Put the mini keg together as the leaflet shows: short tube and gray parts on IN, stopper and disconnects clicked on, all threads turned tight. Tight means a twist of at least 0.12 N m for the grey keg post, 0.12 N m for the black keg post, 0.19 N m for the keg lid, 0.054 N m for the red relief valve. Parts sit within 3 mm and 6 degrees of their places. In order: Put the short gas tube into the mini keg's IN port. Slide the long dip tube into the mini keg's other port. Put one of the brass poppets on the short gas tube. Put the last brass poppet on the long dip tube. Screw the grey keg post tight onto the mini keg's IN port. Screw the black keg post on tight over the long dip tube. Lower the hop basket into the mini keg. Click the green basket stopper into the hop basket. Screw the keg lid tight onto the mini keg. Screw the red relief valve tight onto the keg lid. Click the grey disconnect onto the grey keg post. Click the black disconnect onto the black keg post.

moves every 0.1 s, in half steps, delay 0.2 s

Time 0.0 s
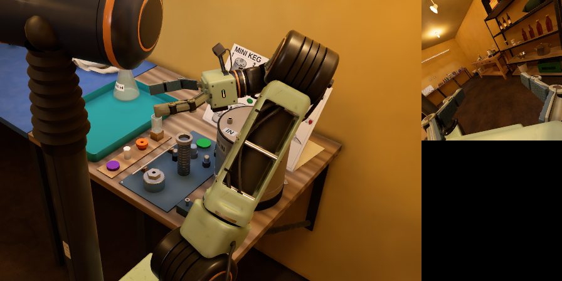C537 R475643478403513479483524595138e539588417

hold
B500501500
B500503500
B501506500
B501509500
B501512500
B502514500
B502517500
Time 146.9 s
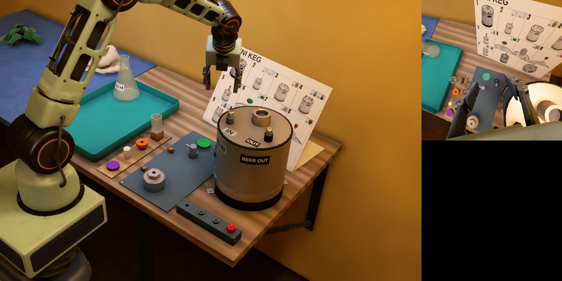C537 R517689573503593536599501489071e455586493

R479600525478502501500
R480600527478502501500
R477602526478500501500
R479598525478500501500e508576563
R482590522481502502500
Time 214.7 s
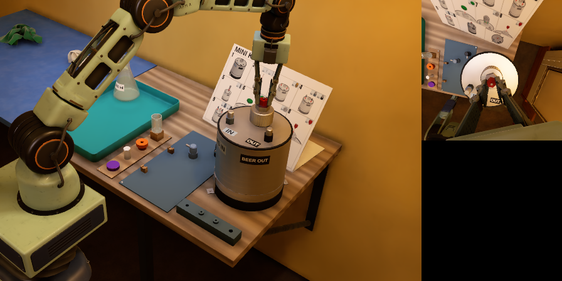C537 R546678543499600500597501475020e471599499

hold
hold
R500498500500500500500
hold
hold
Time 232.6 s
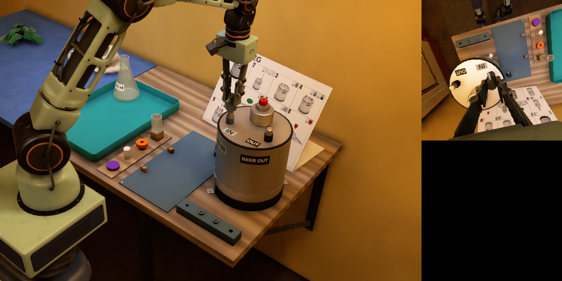C537 R523677540500600501421499561023e463585480

R500510500
R500510500
R500510500
R500510500
R500512500e508504494
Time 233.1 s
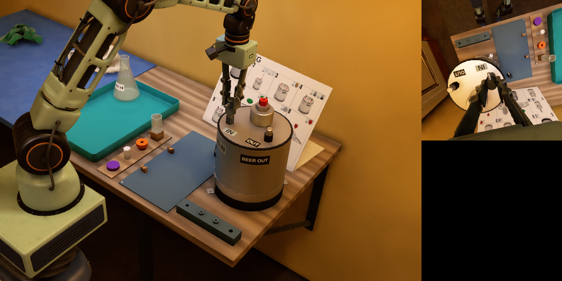C537 R523680540500600501421499561023e464585480

R500512500
R502510499
R500510500
R500510500
R500512500
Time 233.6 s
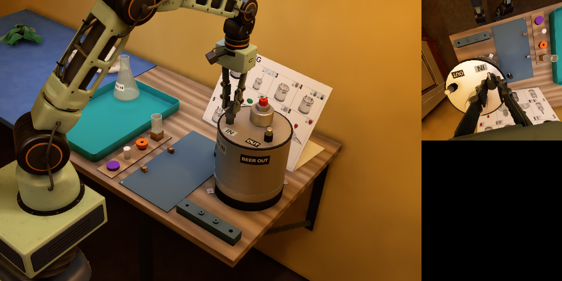C537 R524683540500600501421499561023e465586480

R500518500501500502500
R500522500
R500526500
R500532500
R500534500
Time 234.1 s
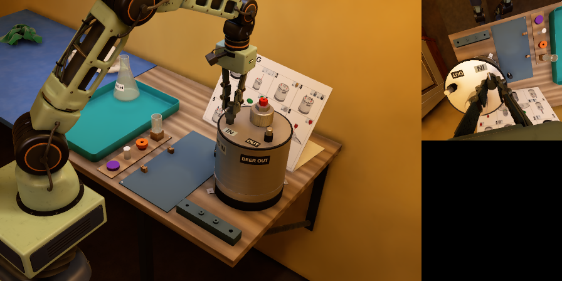C537 R524683540500600502421499561023e466586480

R500540500
R504504503500500500500
R503504501498500501500
hold
hold
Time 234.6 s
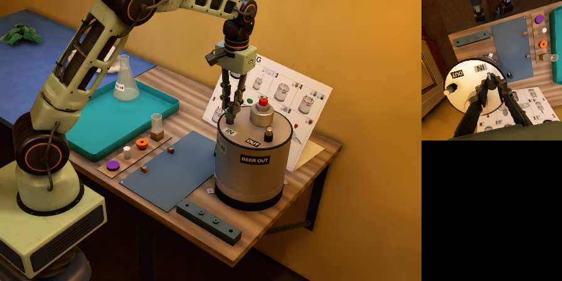C537 R524683540500600501421499561023e465586480

hold
hold
R500502500
R500500500
R500498500
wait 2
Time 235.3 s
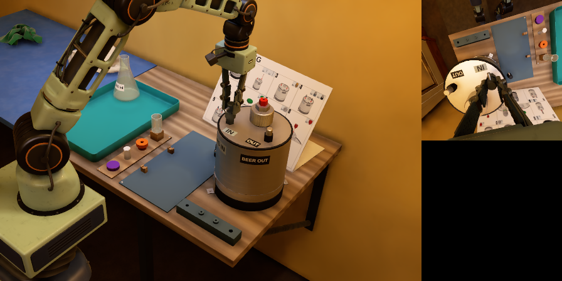C537 R524683540500600501421499561023e465586480

R500498500498500501523
hold
hold
R499500498
hold
hold
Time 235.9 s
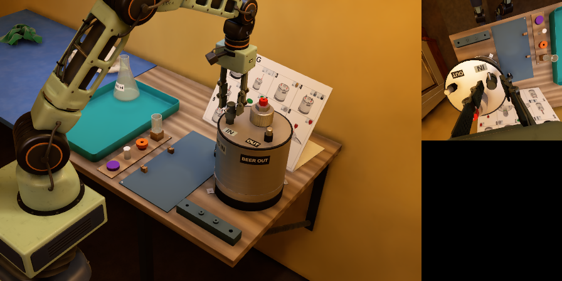C537 R524683540500600501421499561046e465586480

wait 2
R500492500
R501484502
R500470504500504500500
R498460510500510500500
R496454524500526500500
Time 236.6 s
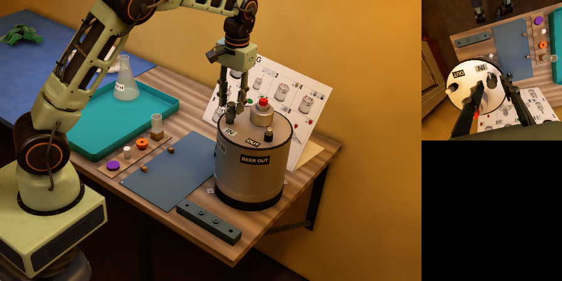C537 R524681540500600501421499561046e465586480

R496454542501544502500
R493460561501562502500
R490468569500576500500
R489478570499582498500
R491492566500586500500
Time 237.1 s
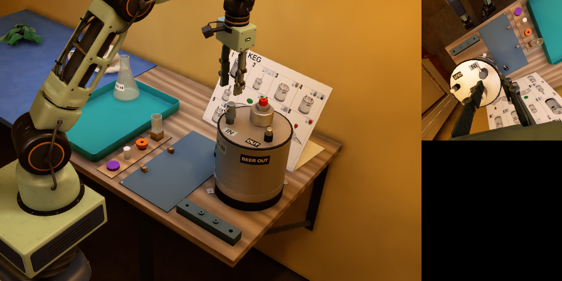C537 R523669549499600501445499583046e463587485

R494516554500586500500
R496542537500586500500
R497564526502586499500
R500578518502586499500
R498584514502586499500e502516523
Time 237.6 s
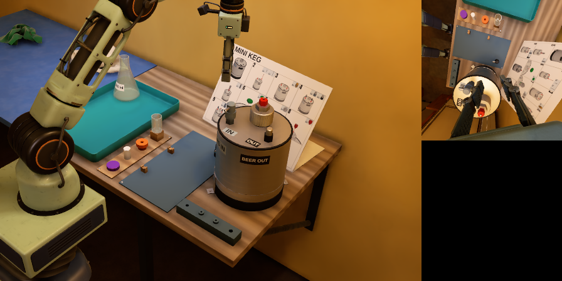C537 R520671565500600500521500598046e463593499

R498582514502584499500e503518525
R499582512499586498500e501522530
R498584514499586498500e499528536
R498584514502586499500
R497582512502586499500
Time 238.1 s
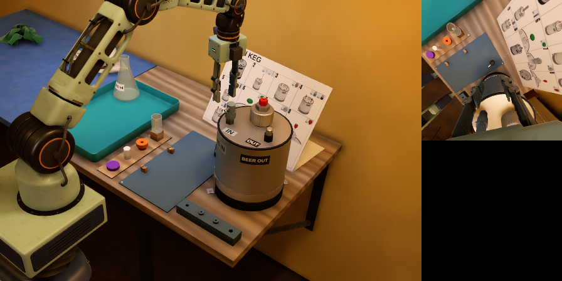C537 R520693569501600500586500551046e463599507

R498580514500582500500
R498582514500574500500
R500580509501558497500
R500572504501540497500
R499562503502522499500
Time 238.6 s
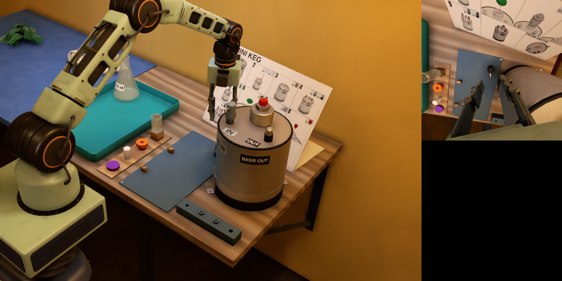C537 R519716573500600499597500475046e463609517

R501552502500508500500
R500536500
R501520502
R500508500
hold
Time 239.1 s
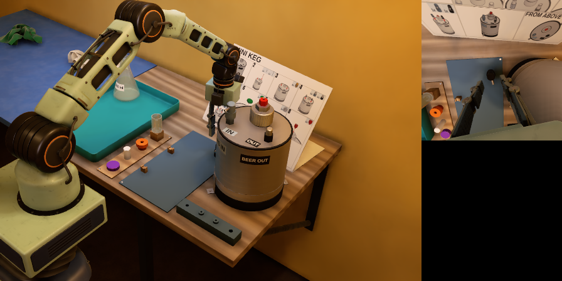C537 R519732574500600499590499456046e465617522

hold
R498506501502500499492
R498512501502500499490
R498522501
R498530501501502502500
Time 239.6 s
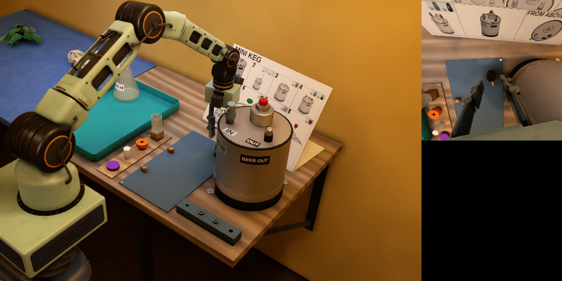C537 R519734574501600499590499457044e465618523

R498536501
R500534500
R500530500
R499526498
R499518498
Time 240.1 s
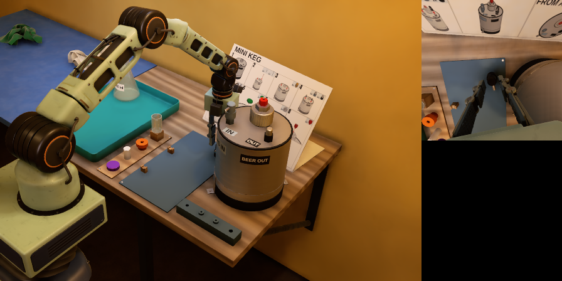C537 R519742574500600500590500456036e466622524

R500510500
hold
R500502500
R500500500500500500473
hold
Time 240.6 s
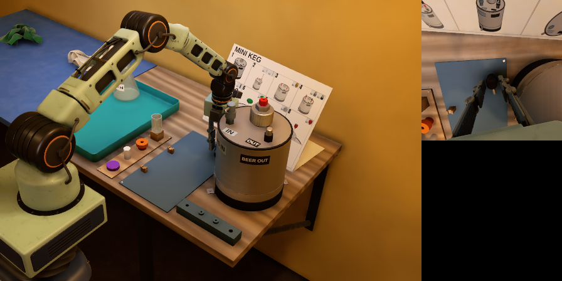C537 R519746574500600500590500456036e467625525

hold
hold
hold
hold
hold
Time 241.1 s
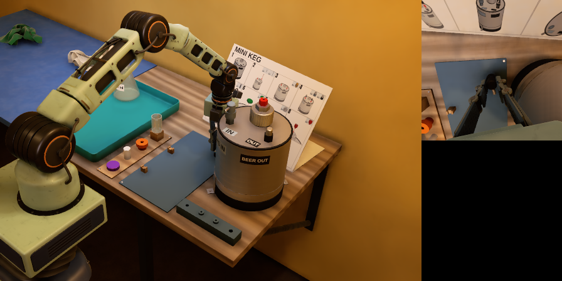C537 R519746574500600500590500456023e467625525

hold
R500496500
R500488500
R500476500
R500466500
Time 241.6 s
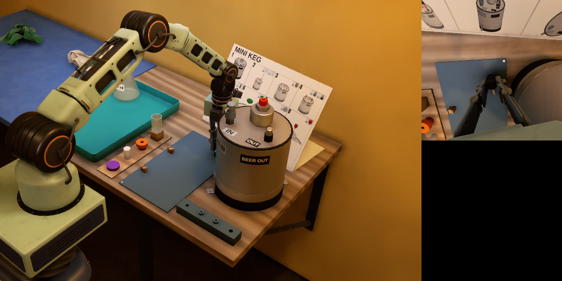C537 R519745574500600500590500456023e467625525

R500456500
R500452500e498472486
R500448500
R502444499
R501436497500502500500
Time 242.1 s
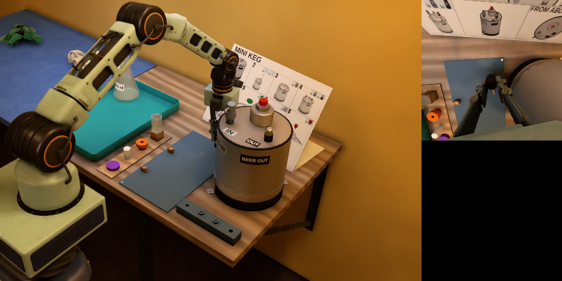C537 R519735574500600500590500456023e466619523

R503428496
R502418495500502500500
R504408494498504501500
R506402493498506501500
R506398493
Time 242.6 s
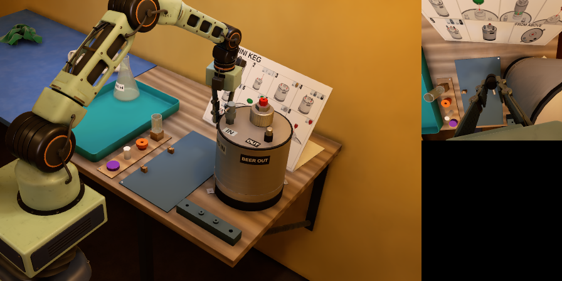C537 R519715573500600501589500454023e462609518

R505398491501504502500
R505398491500506500500
R505400491
R505400491498504501500
R509406487498506501500
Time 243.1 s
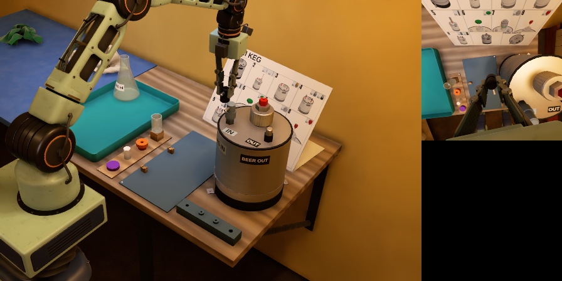C537 R521687571501600501587500450023e458599512

R514416478
R522436463500504500500
R532458445500506500500
R542480429
R548494415501504502500
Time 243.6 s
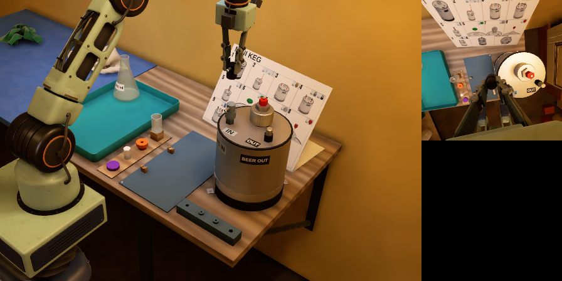C537 R525664564501600500584499446023e458595507

R551498412500506500500
R552500409e519488460
R549502413499504498500
R548506415500506500500
R545520421
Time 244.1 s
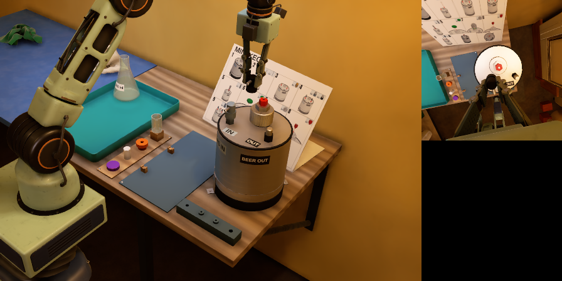C537 R538663540500600500582500443023e461591497

R539534433497504499500
R529544449497504499500
R520548466
R511538481500502500500
R505522491
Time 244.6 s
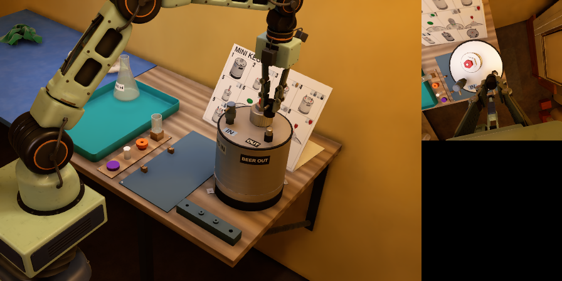C537 R548671522500600500580500440023e467591491

R501508497
hold
hold
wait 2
R498502501
R497506499
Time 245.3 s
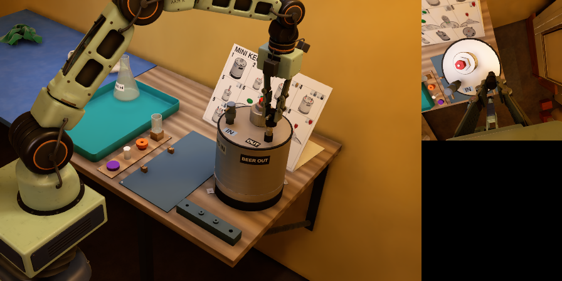C537 R549675521500600500579500439023e468592491

R497508499
R499510498
R500510500
R500510500
R498510501
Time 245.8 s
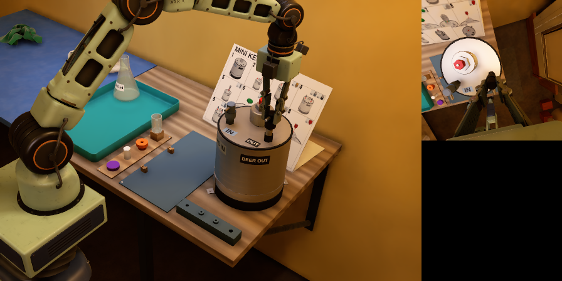C537 R549677520500600500579500439023e468592491

R498512501
R500512500
R502510499
R500512500
R500512500
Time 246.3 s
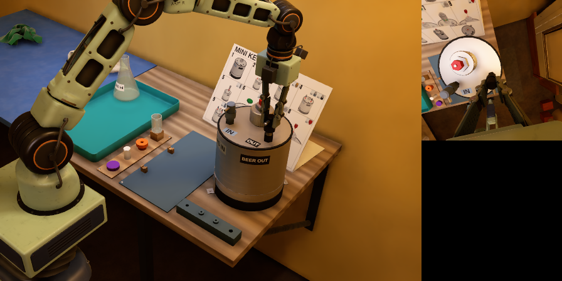C537 R549680520500600500579500439023e468592491

R500510500
R500510500
R500510500
R500510500
R500514500
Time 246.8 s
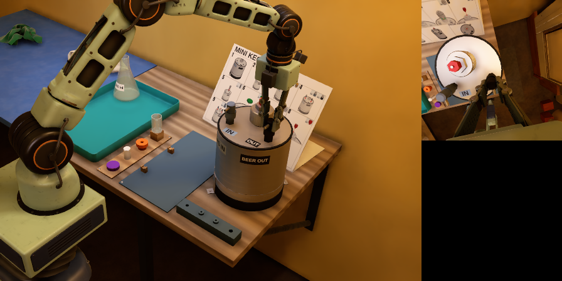C537 R549683520500600500579500439023e469593492

R500520500
R500524500
R500530500
R500534500
R500538500
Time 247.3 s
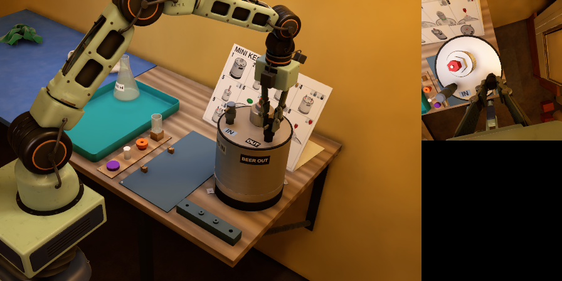C537 R549683520501600500579499439023e469593492

R500542500
R500546500
R503504501
hold
hold
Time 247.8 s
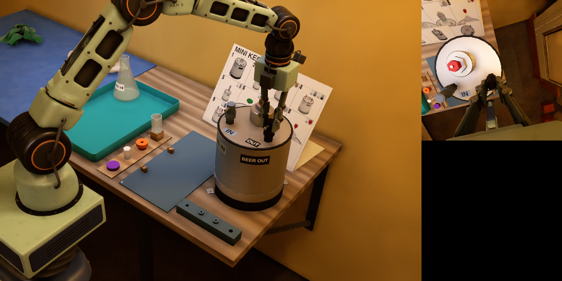C537 R549683520502600501579499439023e469593492

hold
hold
hold
R500500500
R500498500
hold
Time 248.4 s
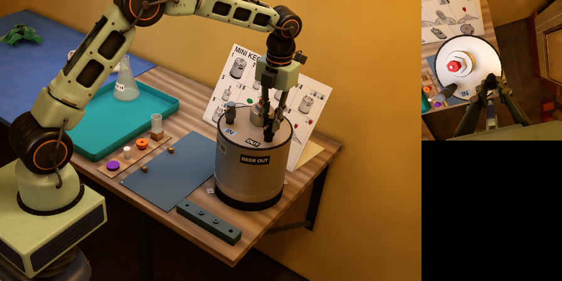C537 R549683520500600500579500439023e469593492

hold
R500498500500500500523
hold
hold
hold
hold
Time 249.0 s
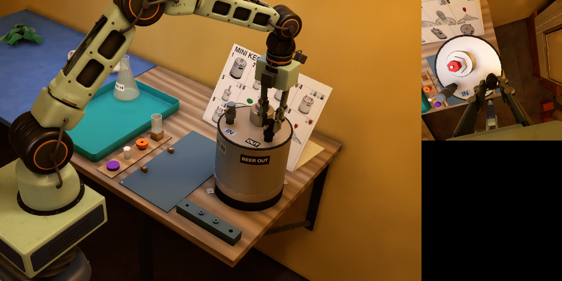C537 R549683520500600500579500439037e468593492

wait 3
R500494500
R500488500
R498476501
R497466499501500497500
R491454495504500494500
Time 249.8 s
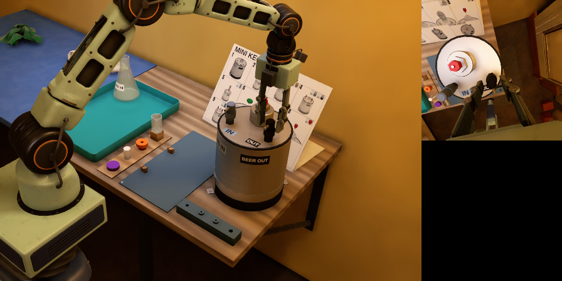C537 R549682520500600500579500439046e468593492

R485446492506500488500
R480442490508500483500
R480440490510500480500
R482446491510500480500
R486454493509500482500
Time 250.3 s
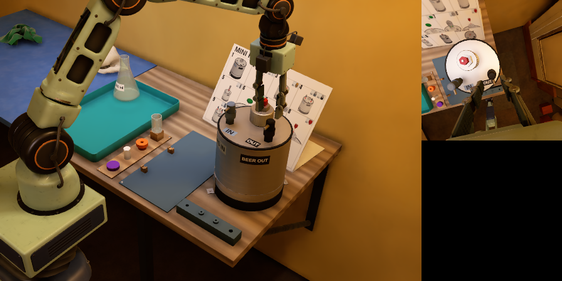C537 R546669519509600504579495439046e459584486

R492470497506500488500
R496482497504500494500
hold
R500498500
hold
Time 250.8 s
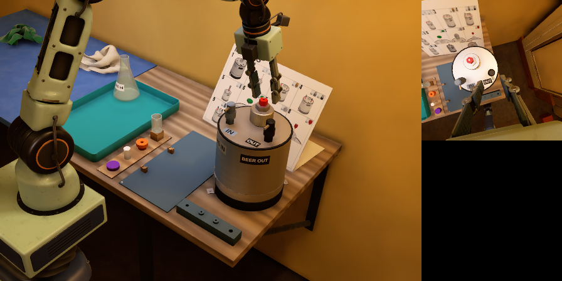C537 R543659517523597511578489438046e446576478

R500500500
hold
hold
hold
hold
